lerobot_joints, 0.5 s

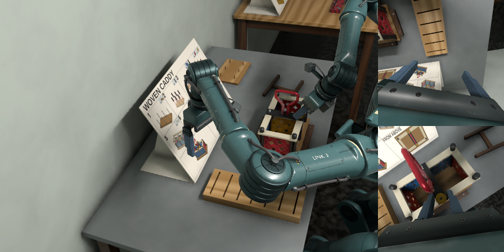R joints 117 3 -102 123 -101 82 121, 344 41 126, 52 1 -85, 1 -100 0, 33. L joints 130 70 -113 98 105 -103 27, 417 399 214, 0 0 -100, 0 100 0, 110. Torso joints 281. Base. Camera -171 993 954, 57 -52 -63, -72 -69 -8
{"right_j1.pos": 116.5, "right_j2.pos": 2.9, "right_j3.pos": -101.9, "right_j4.pos": 122.8, "right_j5.pos": -101.1, "right_j6.pos": 82.2, "right_j7.pos": 120.9, "right_grip.pos": 30, "left_j1.pos": 129.9, "left_j2.pos": 70.0, "left_j3.pos": -112.7, "left_j4.pos": 98.0, "left_j5.pos": 105.1, "left_j6.pos": -103.1, "left_j7.pos": 27.1, "left_grip.pos": 100, "t1.pos": 281.1, "forward.pos": 0.0, "left.pos": 0.0, "turn_left.pos": 0.0}

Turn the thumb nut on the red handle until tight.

{"right_j1.pos": 114.1, "right_j2.pos": 20.9, "right_j3.pos": -104.4, "right_j4.pos": 130.5, "right_j5.pos": -107.1, "right_j6.pos": 57.6, "right_j7.pos": 71.7, "right_grip.pos": 30, "left_j1.pos": 129.9, "left_j2.pos": 70.1, "left_j3.pos": -112.7, "left_j4.pos": 98.0, "left_j5.pos": 105.1, "left_j6.pos": -103.1, "left_j7.pos": 27.0, "left_grip.pos": 100, "t1.pos": 281.1, "forward.pos": 0.0, "left.pos": 0.0, "turn_left.pos": 0.0}
